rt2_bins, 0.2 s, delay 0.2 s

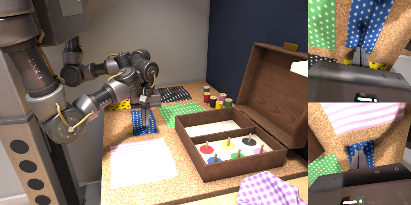R 323 -18 44, -7 -1 -100, -99 -14 7, 2. L 309 145 45, -5 -8 -100, -99 -14 6, 2. Camera 346 -706 461, 2 90 -44, 100 -5 -6

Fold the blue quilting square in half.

0 131 128 123 128 131 128 255 131 128 123 128 132 128 255
